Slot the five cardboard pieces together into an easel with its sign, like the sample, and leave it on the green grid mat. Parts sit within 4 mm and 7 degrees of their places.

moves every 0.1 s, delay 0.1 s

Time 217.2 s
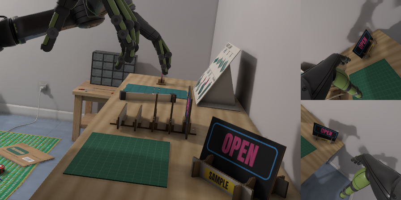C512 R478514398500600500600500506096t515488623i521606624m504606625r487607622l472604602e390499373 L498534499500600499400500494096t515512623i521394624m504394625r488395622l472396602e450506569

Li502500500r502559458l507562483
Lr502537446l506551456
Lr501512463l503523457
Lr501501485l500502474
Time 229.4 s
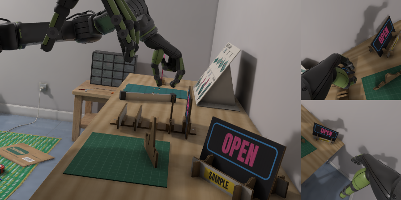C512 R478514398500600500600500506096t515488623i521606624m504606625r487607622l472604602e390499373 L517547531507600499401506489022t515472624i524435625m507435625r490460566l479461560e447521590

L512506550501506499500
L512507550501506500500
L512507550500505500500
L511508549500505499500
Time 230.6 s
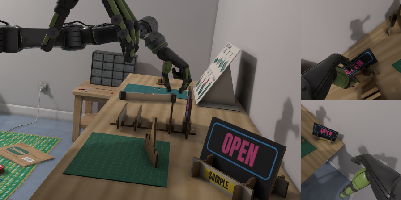C512 R478514397500600500600500506096t515488623i521606624m504606625r487607622l472604602e390499373 L527560575508600499401508508022t515472624i524435625m507435625r490460566l479461560e432531611

hold
L498506500500499499500
L498514499
L498519500
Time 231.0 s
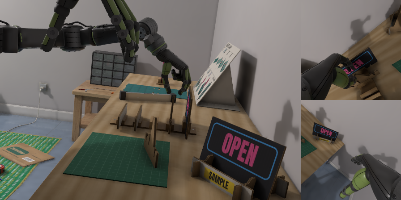C512 R478514397500600500600500506096t515488623i521606624m504606625r487607622l472604602e390499373 L527562575509600499401509507022t515472624i524435625m507435625r490460566l479461560e432532611

L498520501
L498519501
L499516500
L499508500
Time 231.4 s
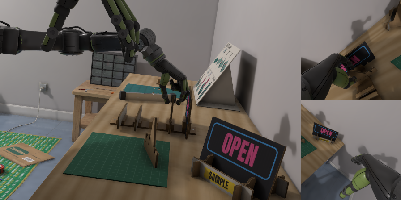C512 R478514398500600500600500506096t515488623i521606624m504606625r487607622l472604602e390499373 L526570575509600499401509507022t515472624i524435625m507435625r490460566l479461560e431536612

hold
L499498501
hold
Lt500495500i500505500m500504500
hold
Lt500495500i500505500m500504500
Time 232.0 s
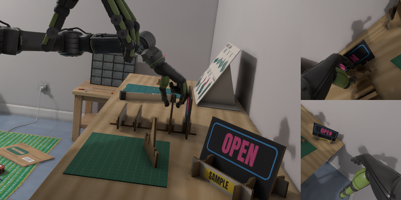C512 R478514397500600500600500506096t515488623i521606624m504606625r487607622l472604602e390499373 L526572575509600499401509507020t515471624i524436626m507436625r490460566l479461560e431537612

Lt500496500i500506500m500505500
Lt500496500i500505500
Lt500496500i500506500m500505500
Lt500496500i500506500m500505500
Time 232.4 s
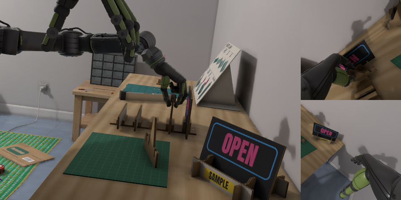C512 R478514397500600500600500506096t515488623i521606624m504606625r487607622l472604602e390499373 L526572575509600499401509507007t515465624i524443626m507442625r490460566l479461560e431537612

Lt500499500i500503500m500505500
Lt500500499i500501499m500505500
Lt500493498i499505498m499501499l500500499
Lt501486496i498507498m499502498r500500497l501499498
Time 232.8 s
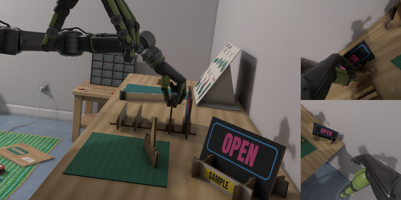C512 R478514397500600500600500506096t515488623i521606624m504606625r487607622l472604602e390499373 L526572575509600499401509507004t515465625i524446626m507446626r490460566l479461560e431537612

Lt502482494i498508497m499504497l501500497
L499497500i498509497m500506497r500500497l501499497
L499486501r500500497
L499472500t501485495r500500497l501500498
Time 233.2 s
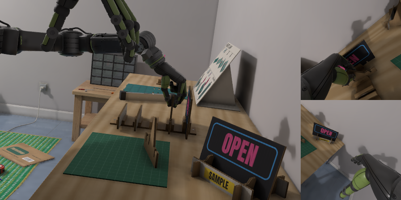C512 R478514397500600500600500506096t515488623i521606624m504606625r487607622l472604602e390499373 L526572575509600499401509507001t515462624i524446626m506446625r490460563l479461557e431537612

L496459496501499500500i497510496r500500497l500500498e504480496
L492452490e504476495
L484459478500498500500i497508497r500499497l500500498
L476473467500497500500
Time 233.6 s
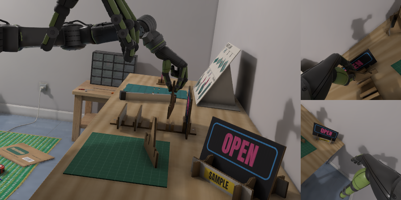C512 R478514398500600500600500506096t515488623i521606624m504606625r487607622l472604602e390499373 L525556573509600500401509506001t514463625i524448626m507446625r490460560l479460554e432529611

L472486461500496500500t503484495r500499498l500499498
L469497458500496500500
L468504457500496500500
L469507457500496501500r500499499l500499499e510495488
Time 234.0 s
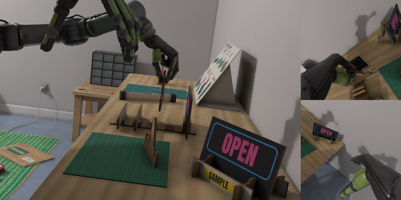C512 R478514397500600500600500506096t515488623i521606624m504606625r487607622l472604602e390499373 L514549556509600500400509500001t515462625i523447626m507446625r490459557l478459552e434526609

L469508457500496501500
L469508457500496500500
L469509458499495500500m499507496r499499499
L469509458499495501500
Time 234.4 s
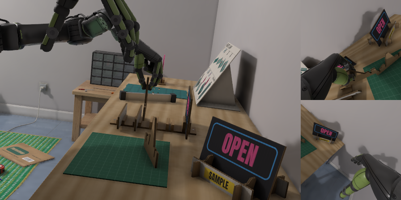C512 R478514397500600500600500506096t515488623i521606624m504606625r487607622l472604602e390499373 L502553537509600501401509494001t515462625i523447626m507445625r490458556l478459551e439524602

L469509458500496501500e518494469
L469509458500496500500
L470508458500496500500
L470509458500496501500e514485457
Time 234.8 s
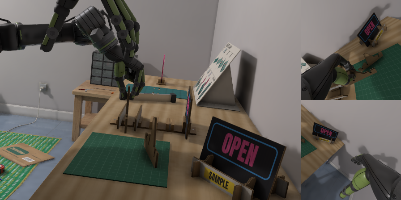C512 R478514397500600500600500506096t515488623i521606624m504606625r487607622l472604602e390499373 L490557517509600501401509488001t515462625i523447626m507446625r489458556l478458551e447523589

L471511461500496501500e509475457
L474513466500496500500e505475459
L483516477e502483471
L491516489499499500500e501494484
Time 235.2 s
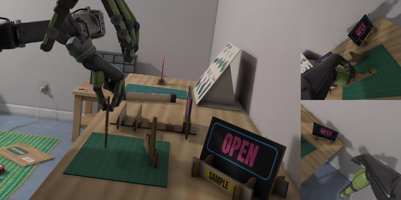C512 R478514397500600500600500506096t515488623i521606624m504606625r487607622l472604602e390499373 L478562499508600502402509482001t515462625i523447626m507446625r489458556l478458551e453515572

L497510498
L499505500
L499501501500500500500
L499500501
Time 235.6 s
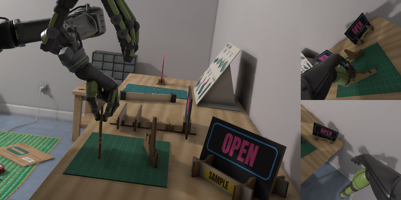C512 R478514398500600500600500506096t515488623i521606624m504606625r487607622l472604602e390499373 L476567496508600501402508481001t515462625i523447626m507446625r489458556l478458551e453514568

hold
hold
hold
L499502501499498500500
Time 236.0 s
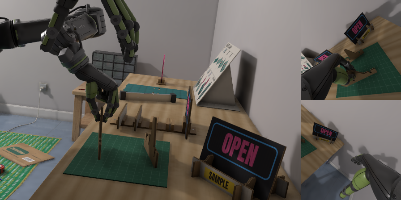C512 R478514397500600500600500506096t515488623i521606624m504606625r487607622l472604602e390499373 L476568496508600501402509481001t515462625i523447626m507446625r489458556l478458551e453514568

L499505501498497501500
L499507501497496501500
L499507501497496500500
L499507501
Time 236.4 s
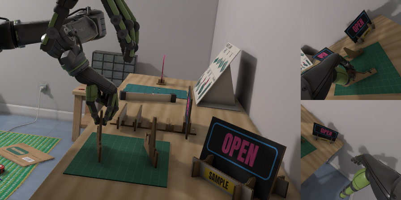C512 R478514397500600500600500506096t515488623i521606624m504606625r487607622l472604602e390499373 L476570496508600499403507476001t515462625i523447626m507446625r489458556l478458551e454516568

L499507501499499500500
L499505501
L499503501
hold
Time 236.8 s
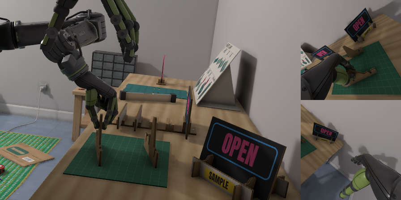C512 R478514397500600500600500506096t515488623i521606624m504606625r487607622l472604602e390499373 L476573496508600497404507474001t515462625i523447626m507446625r489458556l478458551e454518568

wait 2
Lt502492498i500504499m499503499
Lt501500500i500501500m500501500
Lt500502500i500498500m500498500
Lt500504500i500496500m501496500
Lt500509499i499487499m500489500r500501502l500501501
Lt500511499i499486499m500489500r501503503l500500503
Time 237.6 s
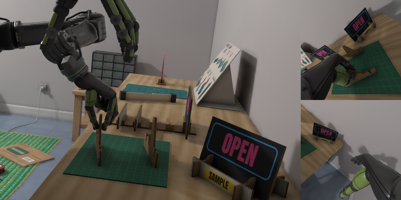C512 R478514397500600500600500506096t515488623i521606624m504606625r487607622l472604602e390499373 L476573496508600497404507474006t515465625i524445626m507443625r489458556l478458551e454518567

Lt500507500i500491499m499493500r500502506l500501503
Lt500502500l501502506
Lr500500503
Lr500500502l500500503
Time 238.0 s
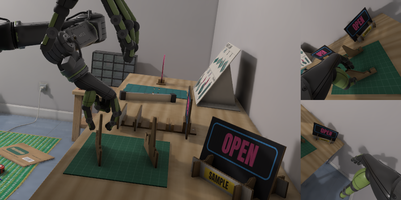C512 R478514397500600500600500506096t515488623i521606624m504606625r487607622l472604602e390499373 L476573496508600497404507474026t515474624i523433625m506433625r490460561l478460555e454518567

L500492501r500500502l500500502
L500479501i500501500r500500502
L500464502r500500502l501500501
L500454503r500500502e490467503
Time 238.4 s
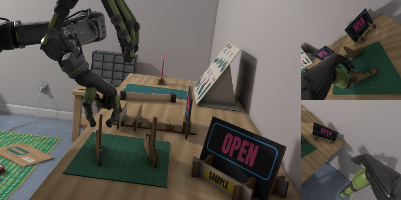C512 R478514397500600500600500506096t515488623i521606624m504606625r487607622l472604602e390499373 L476570496508600497404507474025t515473624i524433625m506433625r490460564l478461559e454516568

L501453513500501500500e485461513
L503459527500503500500e483472530
L505474541501505500500
L506490550501506501500
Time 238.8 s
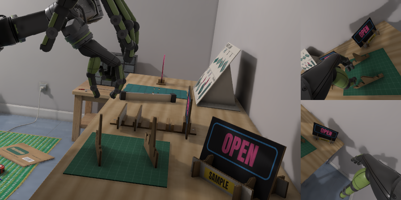C512 R478514397500600500600500506096t515488623i521606624m504606625r487607622l472604602e390499373 L477551502508600498403507477025t515473624i524434625m506433625r490460566l479461559e448503575

L507501553501506501500
L507508553501506500500
L506512551500506500500
L506513551500506500500
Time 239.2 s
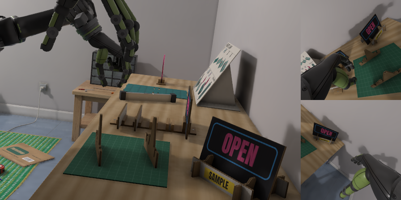C512 R478514398500600500600500506096t515488623i521606624m504606625r487607622l472604602e390499373 L479550524507600499401507485025t515473624i524434625m506433625r490460566l479461559e439508597

L507513551501506500500
L507513552501505500500
L506513552501505500500
L506513552501506500500
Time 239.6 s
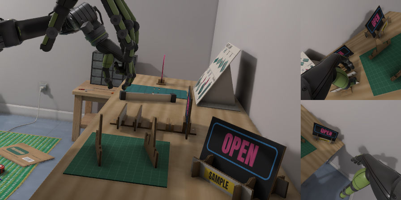C512 R478514397500600500600500506096t515488623i521606624m504606625r487607622l472604602e390499373 L482556546507600499400507494025t515473624i524434625m506433625r490460566l479461559e424519616

L507515551501506500500
L507518549500506500500
L506524544500505500500
L505532536500504500500
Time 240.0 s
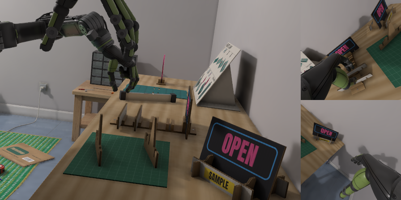C512 R478514397500600500600500506096t515488623i521606624m504606625r487607622l472604602e390499373 L484563568507600500400507503025t515473624i524434625m506433625r490460566l479461559e406527627

L503532525
L501525513501501499500
L500517504
L500509501
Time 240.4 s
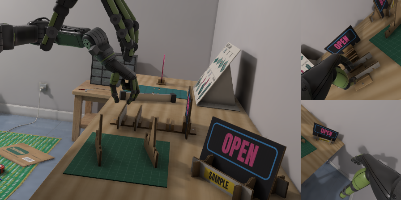C512 R478514398500600500600500506096t515488623i521606624m504606625r487607622l472604602e390499373 L485576580507600500400507507025t515473624i524434625m506433625r490460566l479461559e398532630

L500503500
hold
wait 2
L500500500
L500500499
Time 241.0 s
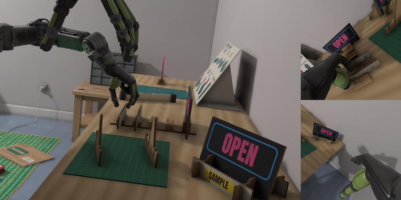C512 R478514398500600500600500506096t515488623i521606624m504606625r487607622l472604602e390499373 L485578580507600500401507507025t515473624i524434625m506433625r490460566l479461559e397533630

hold
hold
hold
L501507501500500501500e501498499
L502515501e503499499
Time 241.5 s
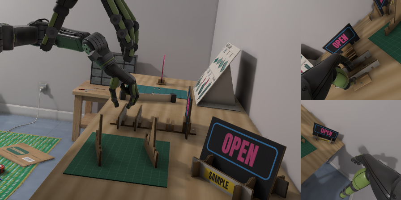C512 R478514398500600500600500506096t515488623i521606624m504606625r487607622l472604602e390499373 L485578580507600500401507507025t515473624i524434625m506433625r490460566l479461559e398533630

L502516501
L500514501
L499508501
hold
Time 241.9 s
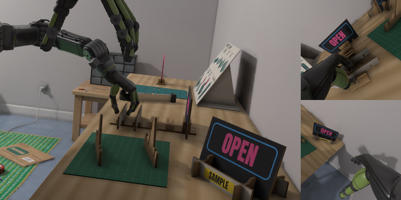C512 R478514398500600500600500506096t515488623i521606624m504606625r487607622l472604602e390499373 L486585580506600500400506507025t515473624i524434625m506433625r490460566l479461559e399533630

hold
L500499500
Lt500495500i500504500m500504500
hold
Lt500495500i500505500m500504500
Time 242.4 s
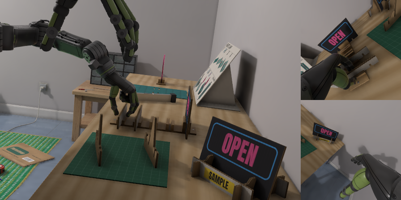C512 R478514398500600500600500506096t515488623i521606624m504606625r487607622l472604602e390499373 L486586580507600500400506507023t515472624i524434625m506434625r490460566l479461559e399533630

Lt500496500i500505500m500504500
Lt500496500i500505500m500504500
Lt500496500i500505500m500505500
Lt500496500i500505500m500505500
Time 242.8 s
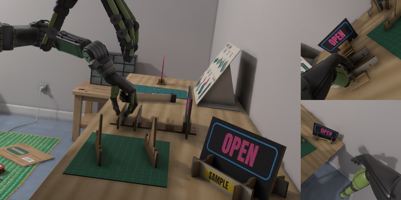C512 R478514398500600500600500506096t515488623i521606624m504606625r487607622l472604602e390499373 L486586580507600500400506507011t515466624i524441625m506440625r490460566l479461559e399533630

Lt500496500i500505500m500505500
Lt500496500i500505500m500505500
Lt500501500i500500499m500505500
Lt501494498i499503499m500501499
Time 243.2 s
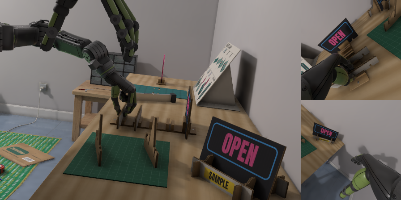C512 R478514398500600500600500506096t515488623i521606624m504606625r487607622l472604602e390499373 L486585580507600500400507507003t515464625i524445626m506445626r490460566l479461559e399533630

Lt501488496i499505498m500503498r500499498l500500498
L500498500t502483494i498507497m499504496r500500497
L500487500t501485495i498508497m499506497r500500497l501500497
L500474499500501500500m499507497r500500497
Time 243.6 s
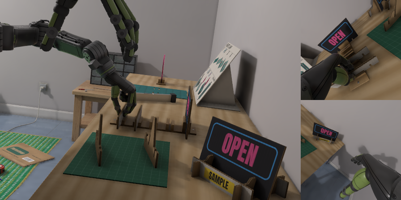C512 R478514398500600500600500506096t515488623i521606624m504606625r487607622l472604602e390499373 L486585580506600500400506507002t515462624i524446626m506445625r490460564l479460558e399533630

L500465492500506500500r500500497l501499498
L501462483500511500500t502486495r500500497l500500498
L501472476500515500500
L501485471500517501500r500499497l500500498
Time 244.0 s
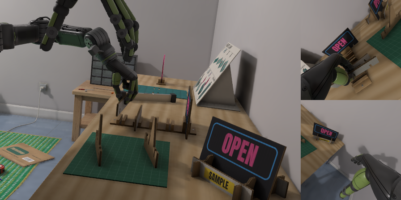C512 R478514398500600500600500506096t515488623i521606624m504606625r487607622l472604602e390499373 L486572576507600500401507515001t515462624i523446626m506446625r490460561l479460555e400530629

L501493470500518501500
L501496471500518500500e516495493
L500497471499518500500r500499498l500499498e516494492
L500497470499518500500
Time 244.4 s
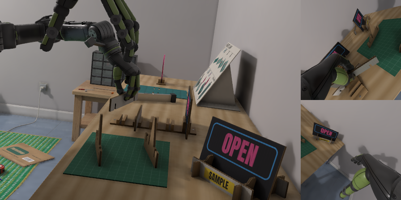C512 R478514398500600500600500506096t515488623i521606624m504606625r487607622l472604602e390499373 L487568563506600499409506540001t515462624i523446626m506446625r490459558l479460553e407529627

L501497470500518500500
L501497470500518500500r500499499l500499499
L501496471499518500500
L500496471499518500500
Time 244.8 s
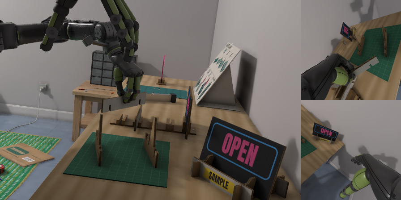C512 R478514397500600500600500506096t515488623i521606624m504606625r487607622l472604602e390499373 L488567550505600497423505563001t515462624i523446626m506446625r490458556l478459551e416527623

L500496471500518499500
L500497470500518499500
L501497470500518500500
L501496471500518500500e522497480
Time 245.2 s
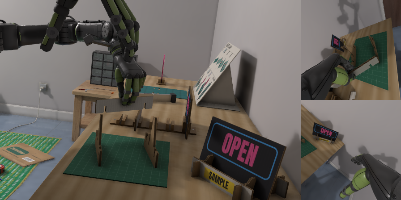C512 R478514397500600500600500506096t515488623i521606624m504606625r487607622l472604602e390499373 L488566537504600496443506582001t515462624i523446626m506446625r490458556l478458551e425528617

L500497471500518500500
L500499471499517500500
L500507473499516500500
L500516477500515500500
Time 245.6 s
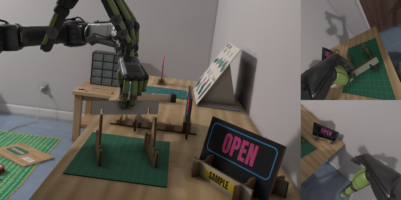C512 R478514397500600500600500506096t515488623i521606624m504606625r487607622l472604602e390499373 L489565524503600495466505594001t515462624i523446626m506446625r490458556l478458551e435528608

L500518485500510500500
L499516494500504500500
L499511500
L499505501
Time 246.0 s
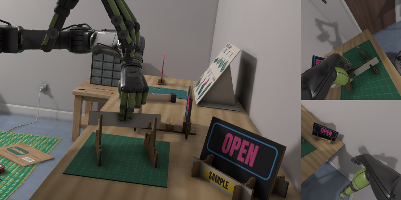C512 R478514397500600500600500506096t515488623i521606624m504606625r487607622l472604602e390499373 L490572517502600495481505598001t515462624i523446626m506446625r490458556l478458551e441532602

hold
L499500501
hold
hold
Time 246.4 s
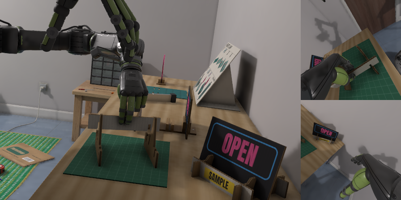C512 R478514397500600500600500506096t515488623i521606624m504606625r487607622l472604602e390499373 L490574517502600495481505598001t515462624i523446626m506446625r490458556l478458551e441533602

L499499501
hold
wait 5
L498506501499501500500
L497513500498500501500
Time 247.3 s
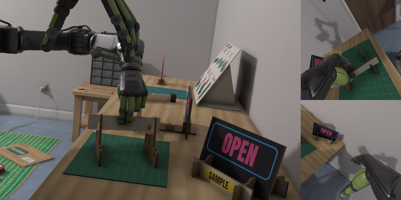C512 R478514397500600500600500506096t515488623i521606624m504606625r487607622l472604602e390499373 L490574516502600495481505598001t515462624i523446626m506446625r490458556l478458551e440533602

L498518500
L499519500t501486495r499499500e499506501
L499517500
L499514501
